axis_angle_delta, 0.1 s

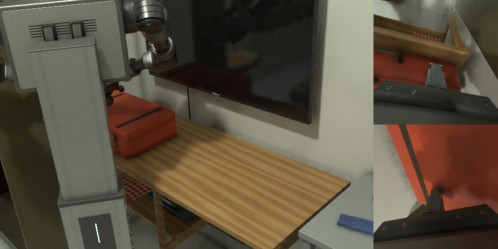R 600 -4 899, 53 37 -76, -62 -44 -65, 0. L 584 127 826, 25 -35 -90, 82 57 0, 0. Base. Camera -1388 -179 1727, 89 -11 -44, -16 -99 -7

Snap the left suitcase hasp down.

right position: 0.3 0.2 -0.7; rotation: -0.14 0.99 0.06 0.3
left position: 0.2 0.0 -0.3; rotation: -0.04 0.97 0.25 0.2
base: 0.0 0.0 0.0
